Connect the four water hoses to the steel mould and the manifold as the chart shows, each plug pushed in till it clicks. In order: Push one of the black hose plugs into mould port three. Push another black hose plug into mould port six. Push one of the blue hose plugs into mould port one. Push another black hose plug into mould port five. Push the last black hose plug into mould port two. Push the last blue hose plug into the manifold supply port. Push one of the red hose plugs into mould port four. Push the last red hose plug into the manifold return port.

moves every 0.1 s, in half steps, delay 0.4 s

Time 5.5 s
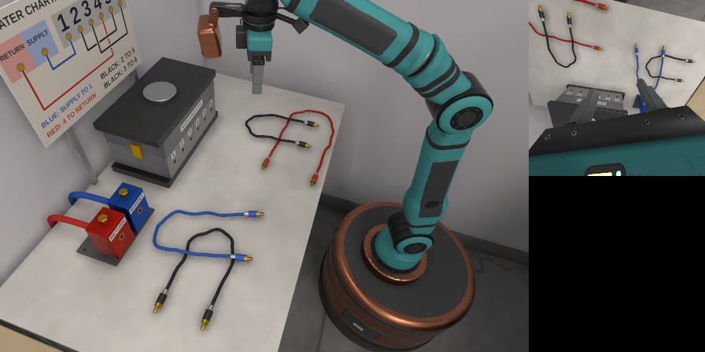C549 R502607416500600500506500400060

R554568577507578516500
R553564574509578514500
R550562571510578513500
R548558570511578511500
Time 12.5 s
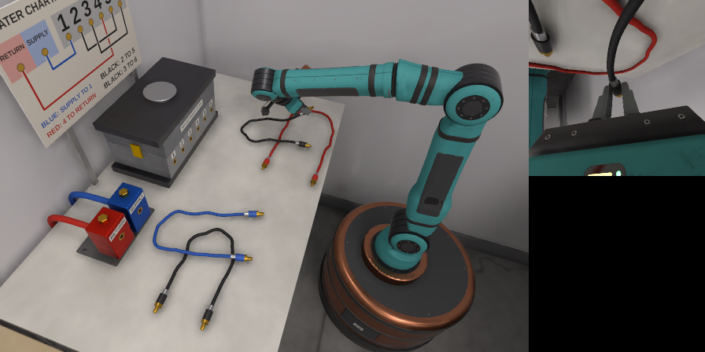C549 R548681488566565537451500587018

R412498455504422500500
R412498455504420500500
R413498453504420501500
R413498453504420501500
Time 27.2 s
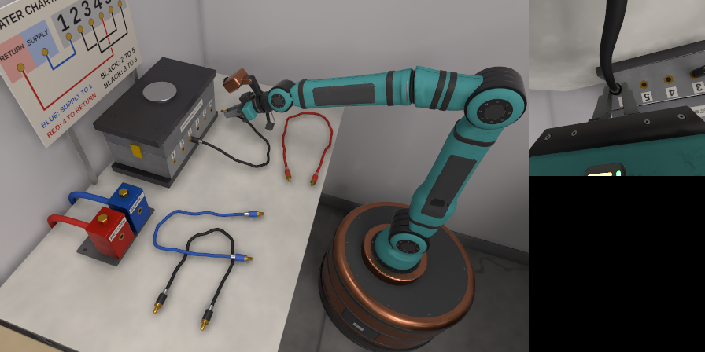C549 R477685484422556527467500406018

hold
R501498498
R496496500
R489492500
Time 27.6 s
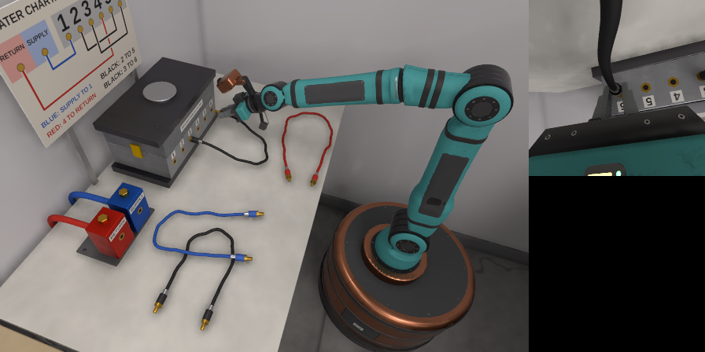C549 R473687485421555526468500405018

R481492503
R477492504
R476494508
R476494508
R474496507
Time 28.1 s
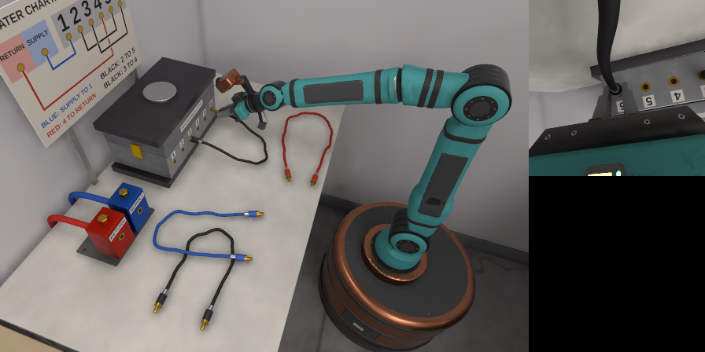C549 R471686485421556526468500405018

R474496507
R479496505
R483496504
R498496499
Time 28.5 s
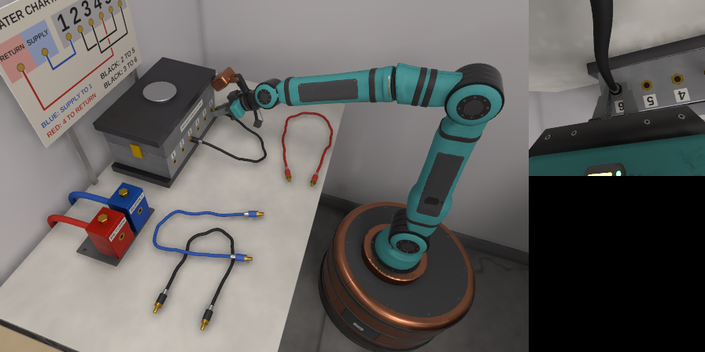C549 R467686486421556526468500405018

R506496496
R508496497
hold
hold
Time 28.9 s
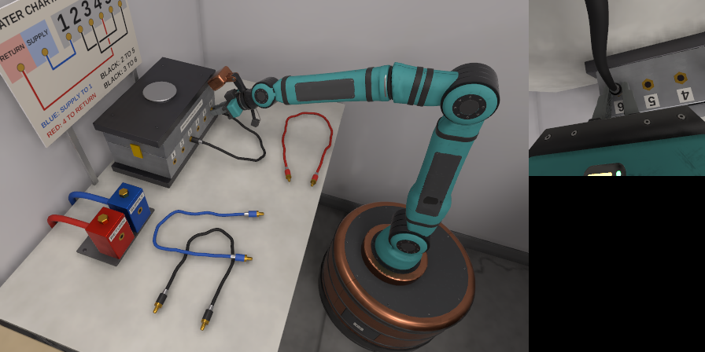C549 R466686487422557526468500405018

hold
R503496499
hold
hold
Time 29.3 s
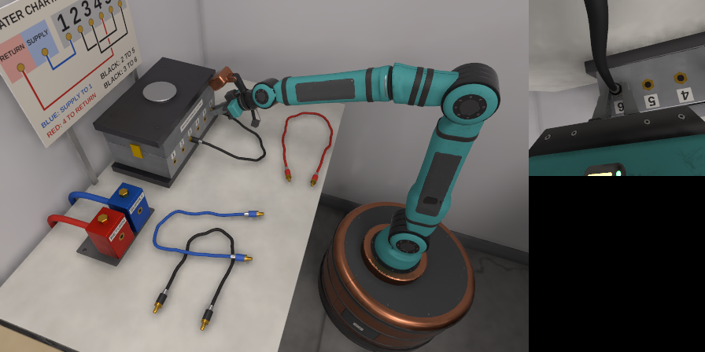C549 R466686487421556526468500405018

hold
R503496497500500500522
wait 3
R506488496
R514468491
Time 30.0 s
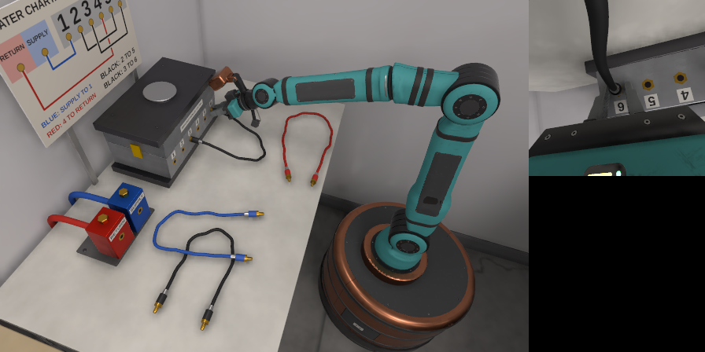C549 R466686487421556526468500405038

R524448473500494500500
R532438441500480500500
R533442410500464496500
R530454379498448493500
R527470360499434491500
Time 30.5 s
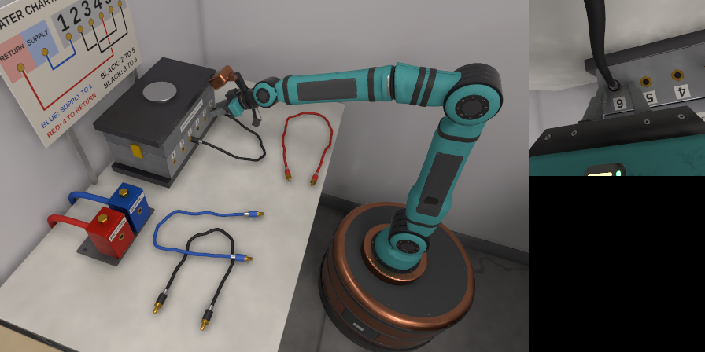C549 R467683486421556526468500405040

R524484351499424491500
R522492350499420491500
R523496354499418491500
R524498361502418490500
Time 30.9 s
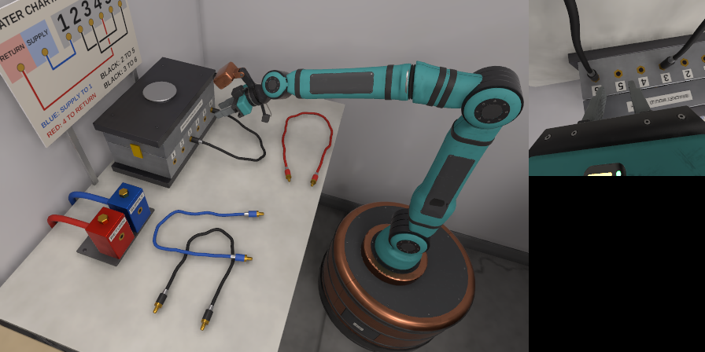C549 R472675471419558509489500401040

R526498368504418491500
R528498374504418491500
R529500376504416491500
R530502381506416491500
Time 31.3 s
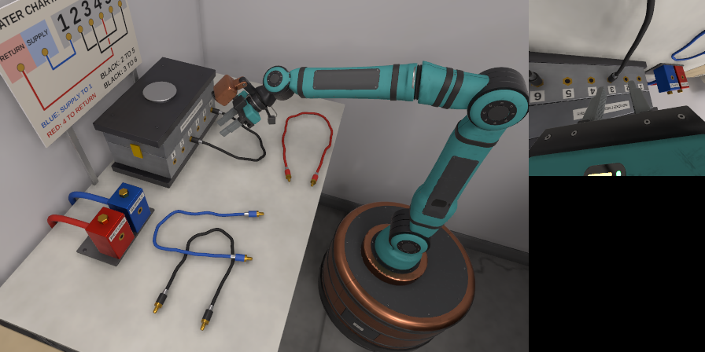C549 R476674447426563475533501406040

R529500382507418492500
R530500385507418492500
R532500386509418495500
R530500389509418495500
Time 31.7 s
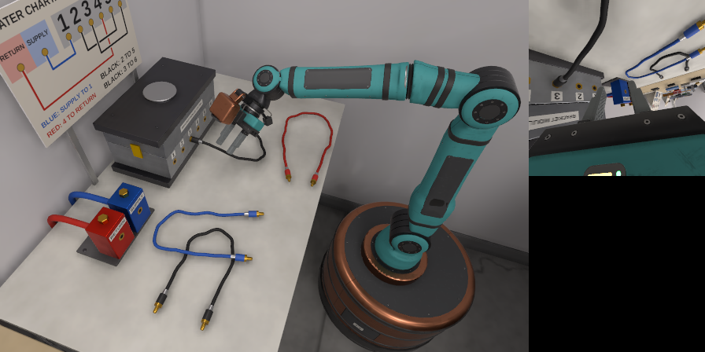C549 R480674426448567447572501431040

R532500392510418497500
R532502392510418497500
R532502392510418497500
R530500391509418499500
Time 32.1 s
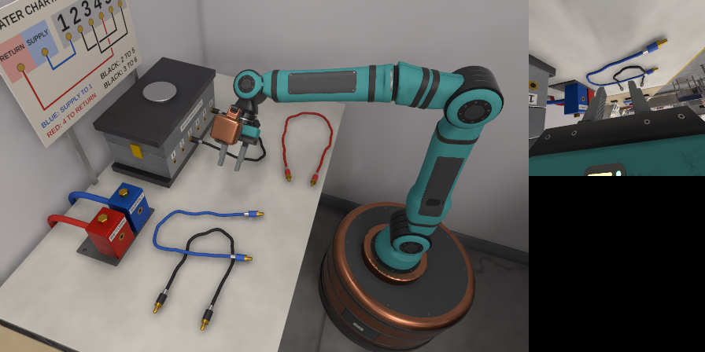C549 R485674406479572434596501471040

R529500389511420500500
R527502388510420502500
R528506384509420504500
R526514384509420506500
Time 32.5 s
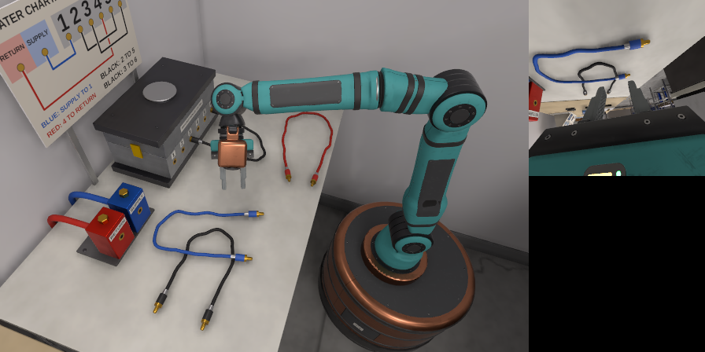C549 R490674389511576436598501518040

R525528387507424505500
R522544401507430505500
R516560427505442504500
R511566455502454505500
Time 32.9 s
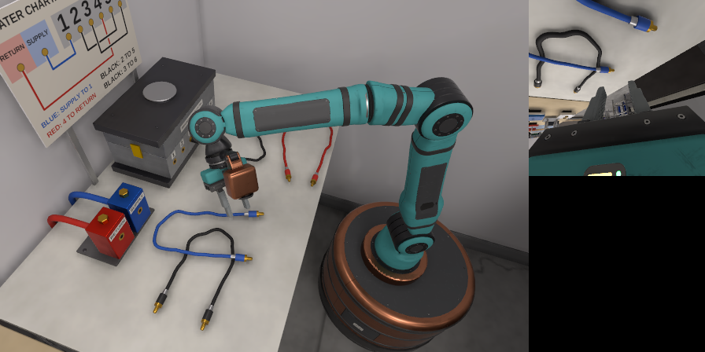C549 R494675370536580452580500560040

R506562479501470503500
R505550493499482502500
R503528499500492500500
hold
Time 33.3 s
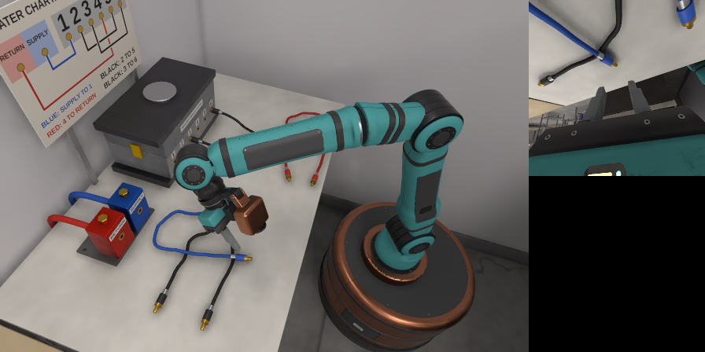C549 R497683354548583472551499586040

hold
R501498503
hold
hold
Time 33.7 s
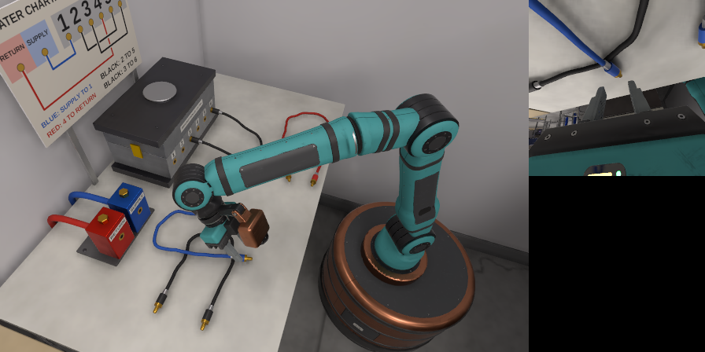C549 R498691352550583477541500591040

R502498501
hold
R501498503
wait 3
R502504501497498492500
R502512501491498484500
R500520500488498476500
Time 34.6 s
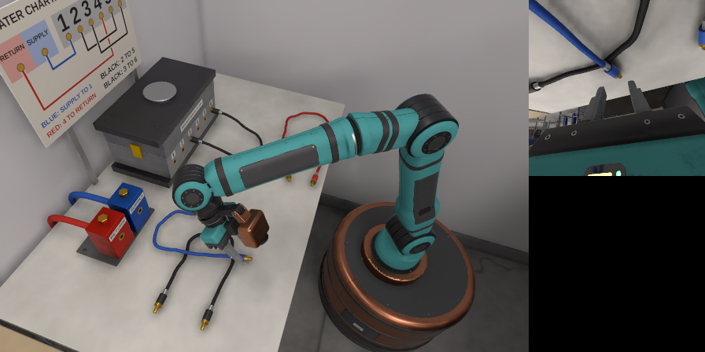C549 R498691352550583478541500591040

R500524500487498473500
R500524500488498476500
R502526501490498481500
R502526501494498487500
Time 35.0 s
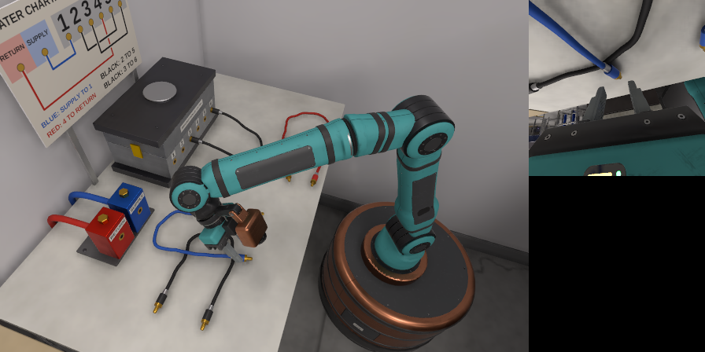C549 R498693352555580476540500592040

R502526501497498492500
R502520501
hold
hold
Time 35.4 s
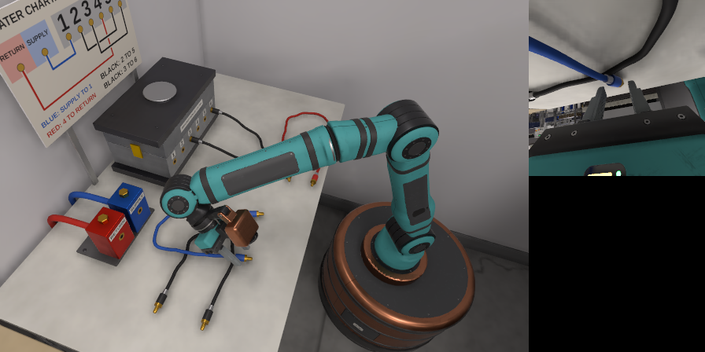C549 R498697352565570472539501592040

hold
hold
R502498501500500500460
hold
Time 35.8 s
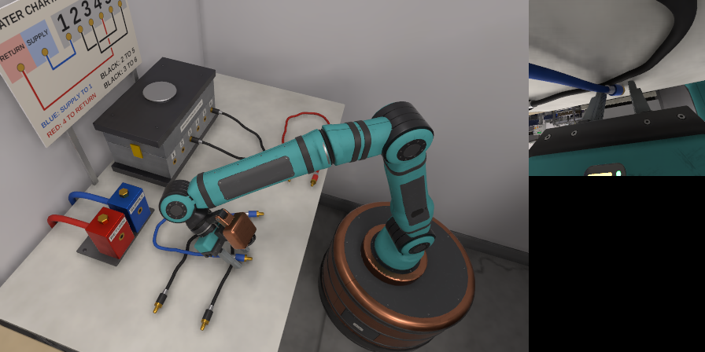C549 R498701352567568472539500592040

hold
hold
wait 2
R503486499500504500500
R503466499500508500500
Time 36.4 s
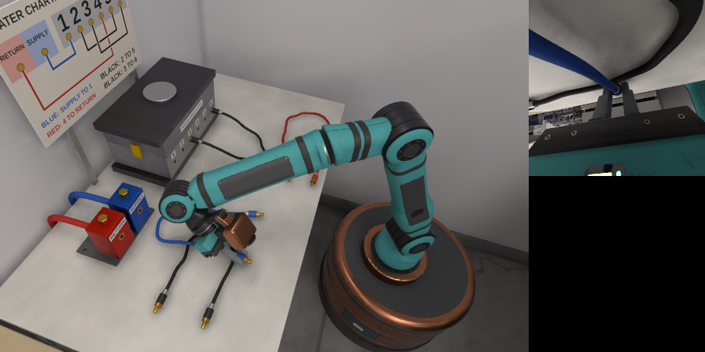C549 R498701352567568472539500592018

R499442502500524500500
R494426504498542499500
R487420512499562497500
R480426522497572497500
R476434534496578499500
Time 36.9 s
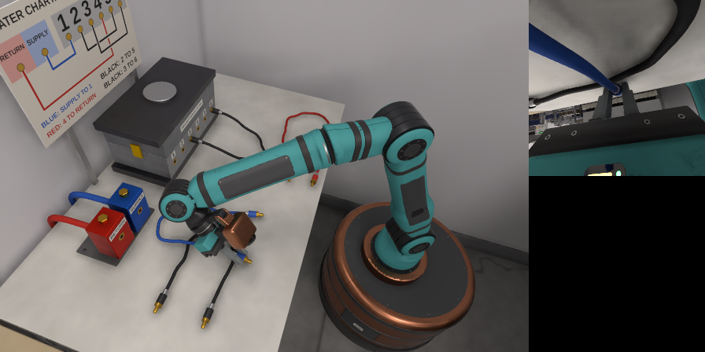C549 R498699352567568471540500592018

R471448542496578499500
R468460550496580499500
R464472553496580500500
R464480554496580500500
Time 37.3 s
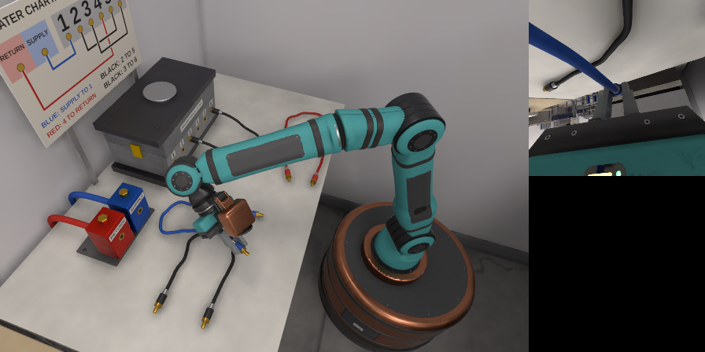C549 R496687353556567452565499576018

R463486556496580500500
R462492558496580500500
R463494561497580501500
R463496561497580503500
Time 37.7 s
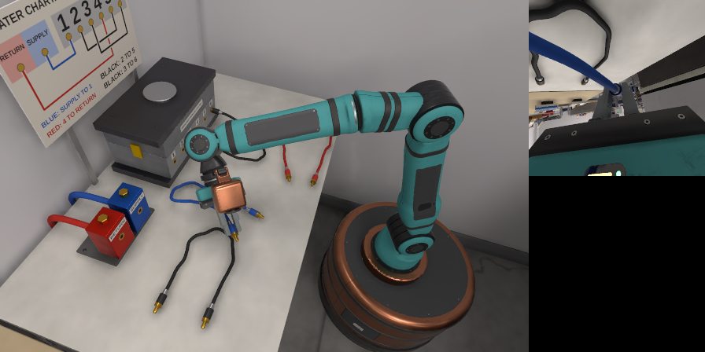C549 R490680361530566431592499539018

R464498563497580503500
R464498563499580504500
R464498565499580504500
R465498568499580504500
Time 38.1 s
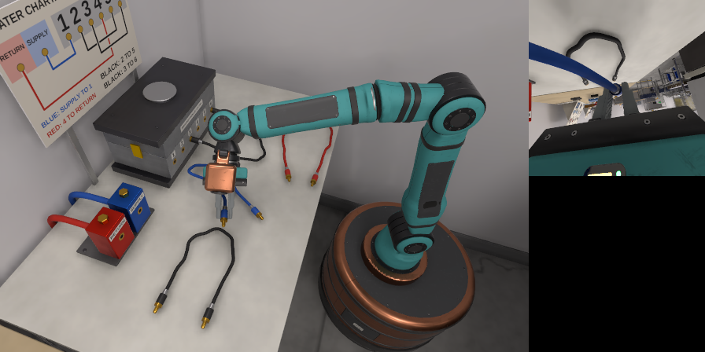C549 R484678370496563423600499494018

R466498570499582504500
R467498573499582504500
R469498574500582504500
R472500573500576504500
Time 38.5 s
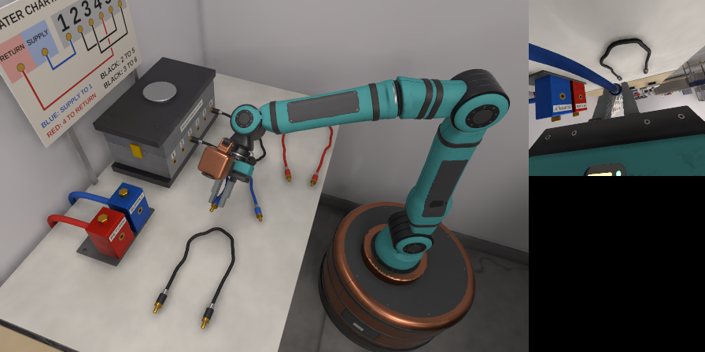C549 R477678381462562431587499451018

R474500567500568504500
R478500562500562504500
R481500553500554504500
R484500547502546505500
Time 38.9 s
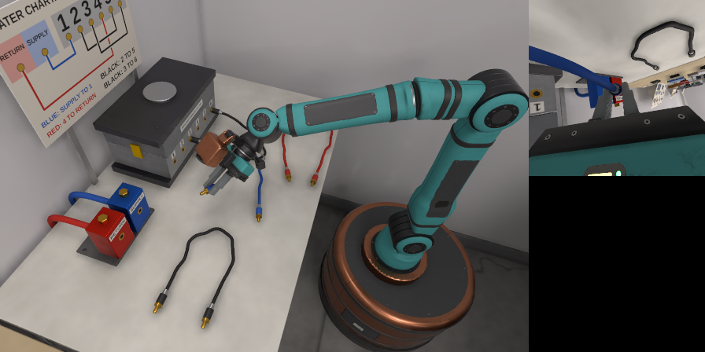C549 R471678393434560455556499417018

R484500541503540503500
R485502539501536503500
R485504537501536503500
R485508537501536503500
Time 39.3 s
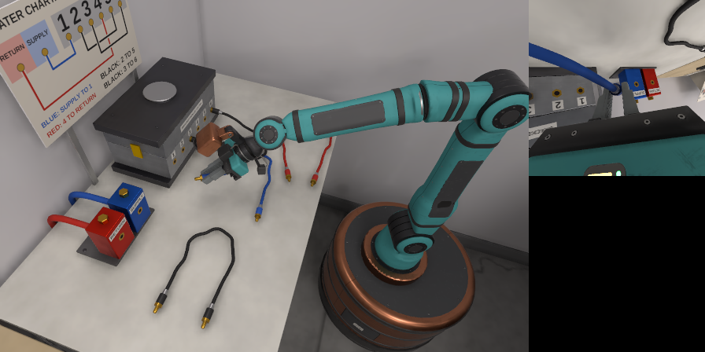C549 R467678403421559482522499402018

R484512537501536503500
R481514538501536503500
R477518536501536503500
R467524530501532503500
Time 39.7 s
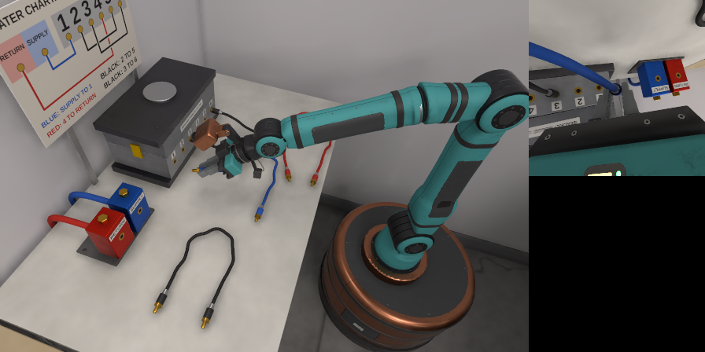C549 R464679410419558500500500400018

R458528524501524503500
R455522521
R464512516
R479502511500504500500
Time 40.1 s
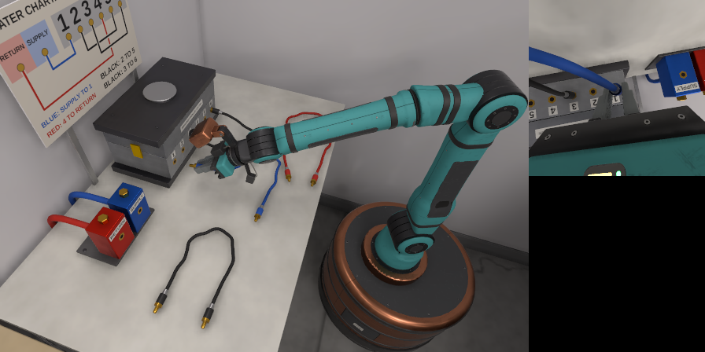C549 R461682416420557517479500402018

hold
hold
hold
hold
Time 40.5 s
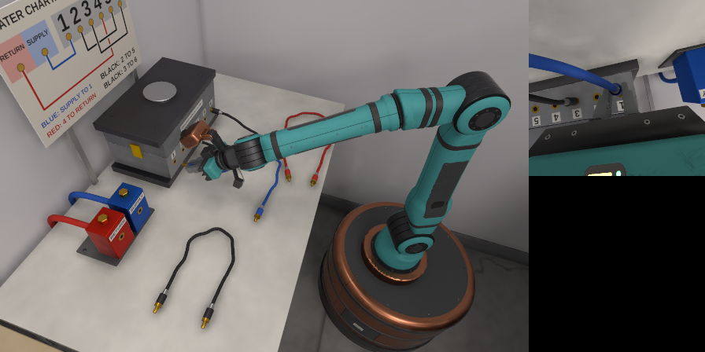C549 R453686420422557525469500405018

R491494501501500503500
R483492504500500504500
R476494506
R475494509
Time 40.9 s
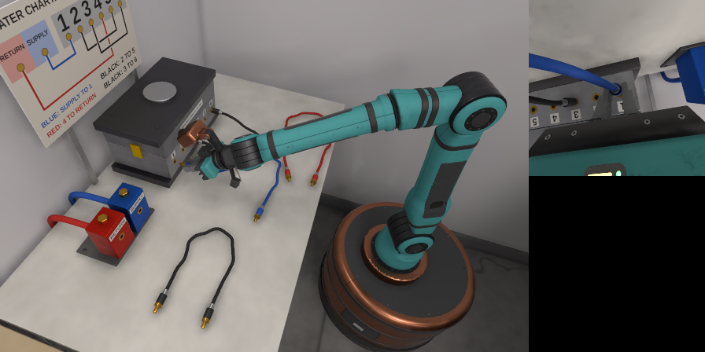C549 R452687421422557526468500405018

R475494509
R475496509
R476498508
R473498509
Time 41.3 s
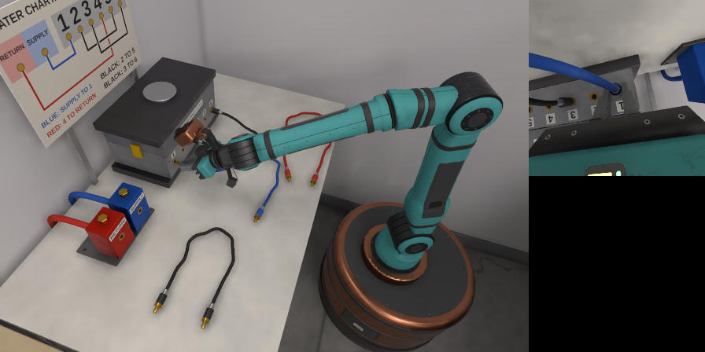C549 R449686421421555526468500405018

R480498507
hold
R497498501
R505498498
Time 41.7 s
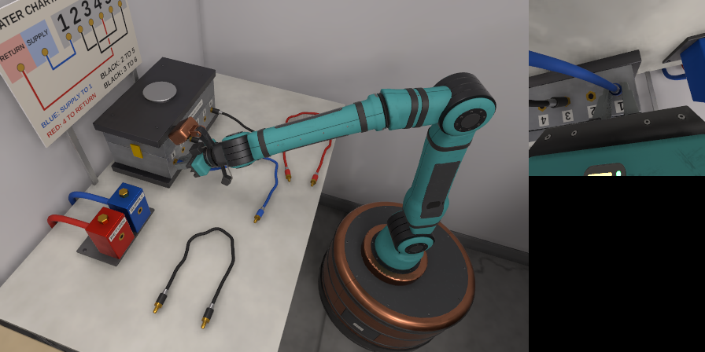C549 R446686423421556526468500405018

R507498498
R507498498
hold
hold
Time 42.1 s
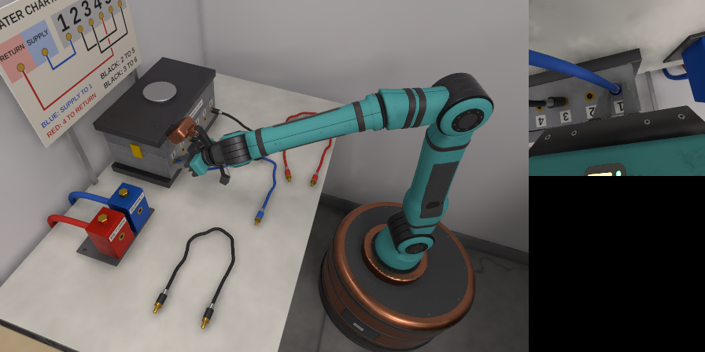C549 R445686423421556526468500405018

R503496499
hold
hold
hold
R503496499500500500515
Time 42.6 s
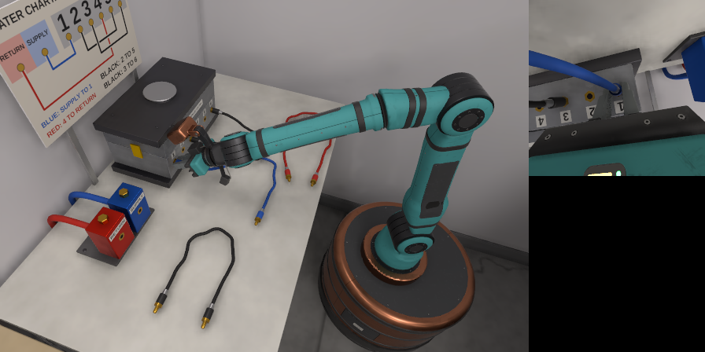C549 R445686423421555526468500405018

hold
hold
hold
R505490498
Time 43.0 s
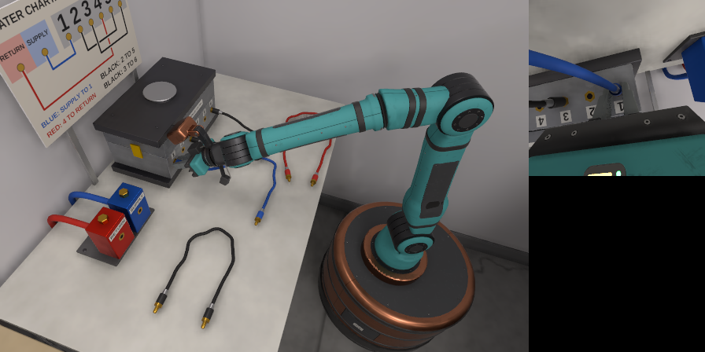C549 R445686423421555526468500405018

R514470491
R522448472500496500500
R523436440501484498500
R519440407500472496500
R511456378499458491500
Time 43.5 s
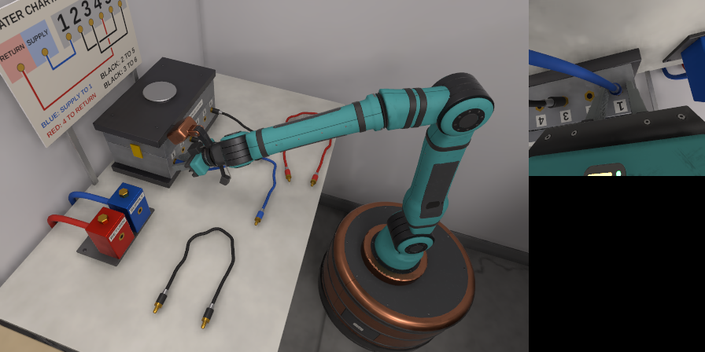C549 R445685423421555526468500405033

R505472360498448489500
R500488358498442489500
R498494362498440489500
R498498364501438487500
